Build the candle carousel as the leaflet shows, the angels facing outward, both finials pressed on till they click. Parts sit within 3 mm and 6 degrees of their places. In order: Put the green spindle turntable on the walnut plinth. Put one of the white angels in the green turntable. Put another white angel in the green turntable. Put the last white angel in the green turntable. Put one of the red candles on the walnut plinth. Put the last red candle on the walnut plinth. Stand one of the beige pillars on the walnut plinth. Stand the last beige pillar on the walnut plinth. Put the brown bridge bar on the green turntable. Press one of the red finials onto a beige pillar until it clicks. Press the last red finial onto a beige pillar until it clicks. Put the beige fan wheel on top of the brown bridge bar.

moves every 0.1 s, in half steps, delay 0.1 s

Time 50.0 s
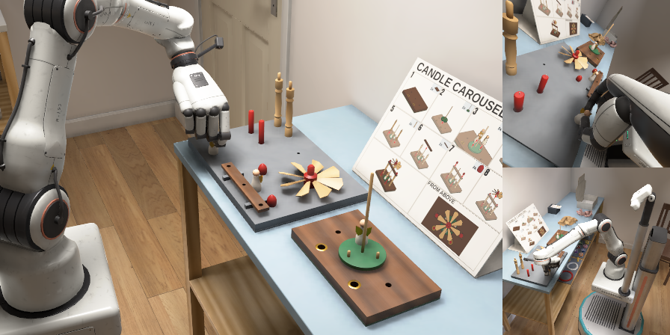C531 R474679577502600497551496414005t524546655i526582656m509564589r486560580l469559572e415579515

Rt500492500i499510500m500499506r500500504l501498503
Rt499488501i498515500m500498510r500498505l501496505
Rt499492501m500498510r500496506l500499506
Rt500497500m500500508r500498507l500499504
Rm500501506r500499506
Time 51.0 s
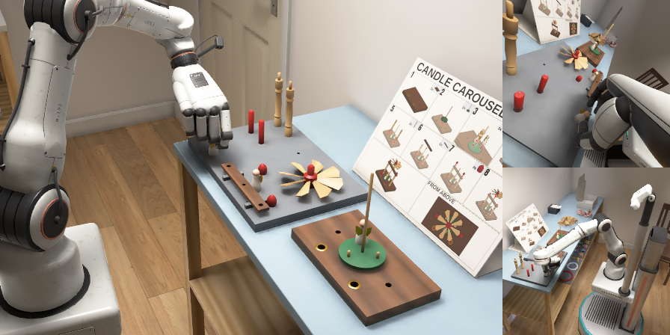C531 R474679577502600497551496414023t524535655i524598656m509562605r486557594l469556583e415579515

hold
hold
R499482497500502500500t500499500
R499466497501506498500
R498464499502514496500
R498474499502522496500
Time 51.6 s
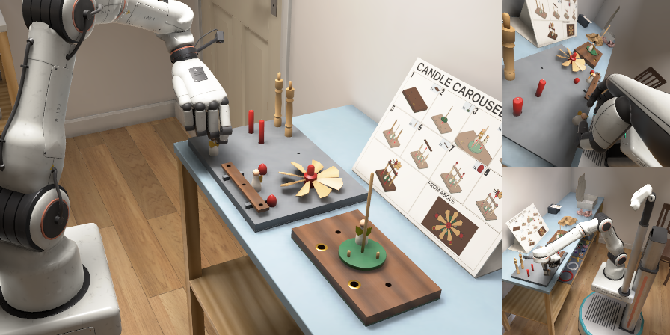C531 R474673577504600498546496411024t524535655i524598656m509562605r486557594l469555584e415578514

R498484499502530496500
R501488498502534496500
R500492500502536495500
R498494499502536495500
R498496499502536495500
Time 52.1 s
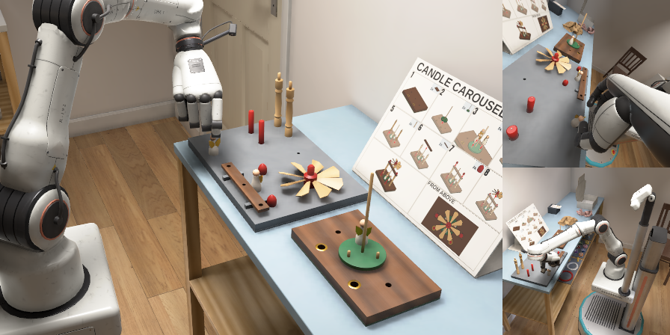C531 R474670577508600498516497401024t524535655i524598656m509562605r486557594l469555584e419581518

R498496499502534496500
R498498499502534496500
R499500497502536495500
R499500497501536494500
R498498499500534496500
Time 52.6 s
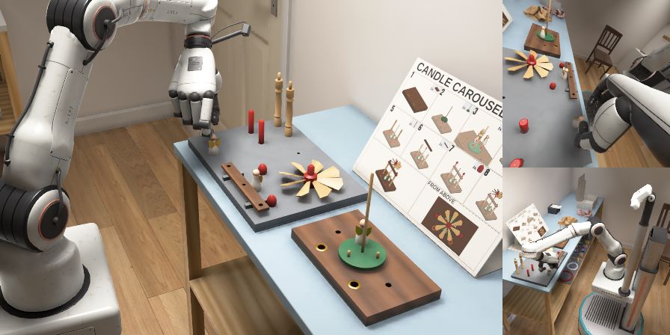C531 R474670577512599496481498402024t524535655i524598656m509562605r486557594l469555584e423585523

R498498499500534496500
R501500498501534494500
R500498500501534494500
R498498499500534496500
R498498499500534496500
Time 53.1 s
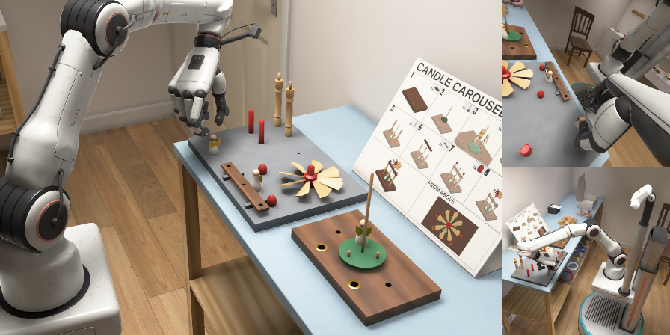C531 R474670578515598490450499413024t524535655i524598656m509562605r486557594l469555584e427589526

R500498500498534495500
R500498500497534497500
R500498500499530497500
R499498502499524497500
R498500499499520497500
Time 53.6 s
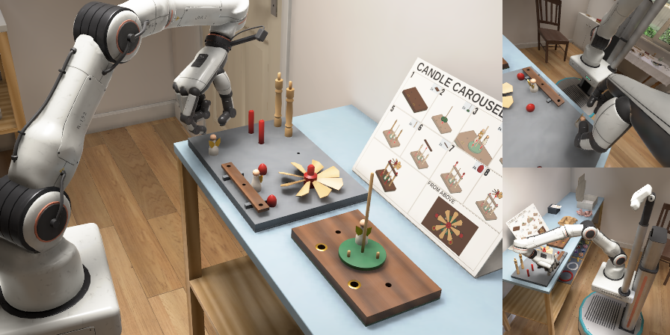C531 R474670578515597483427499432024t524535655i524598656m509562605r486557594l469555584e432593528

R498508499501514498500
R498512499501506498500
R498508499500502500500
hold
hold
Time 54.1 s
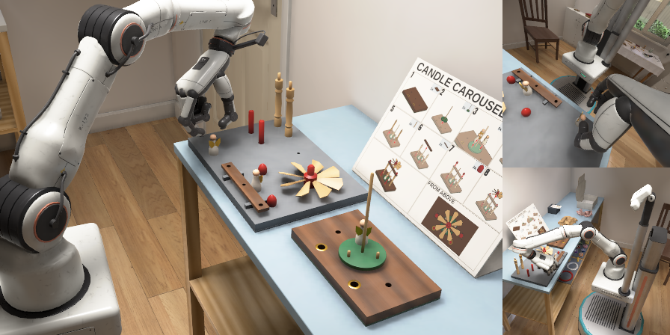C531 R474672578515597482422500437024t524535655i524598656m509562605r486557594l469555584e433594528

hold
R500514496502498501500
R502530496502496501500
R501540498
R498540499
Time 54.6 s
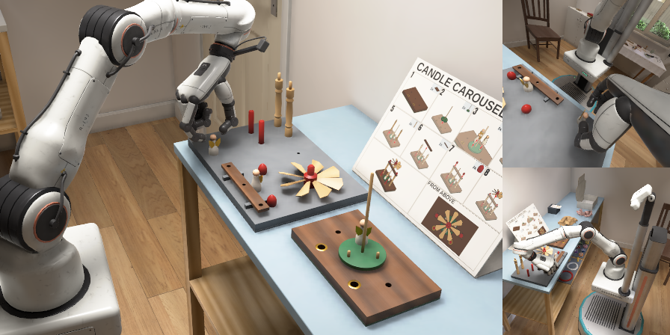C531 R474678578514597482423500436024t524535655i524598656m509562605r486557594l469555584e434595529

R497538497
R499530497
R499520497
R499512497
hold
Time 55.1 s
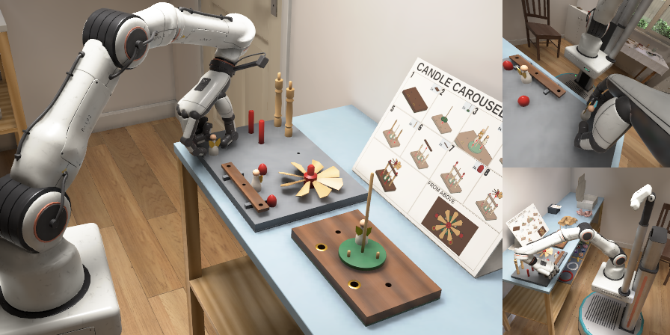C531 R474686578514597482423500436024t524535655i524598656m509562605r486557594l469555584e434596530

hold
hold
Rt500506500i500495500
hold
Ri500495500
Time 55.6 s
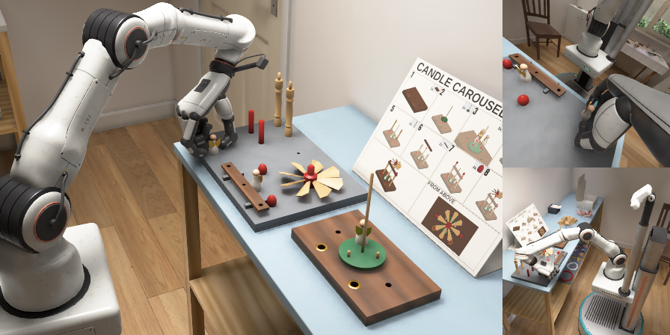C531 R474686578514597483423500436018t524539655i524594656m509562605r486557594l469555584e434596530

Rt500502500i500495500
Ri500495500
Rt500502500i500495500
Rt500503500i500495500
Rt500504500i500495500
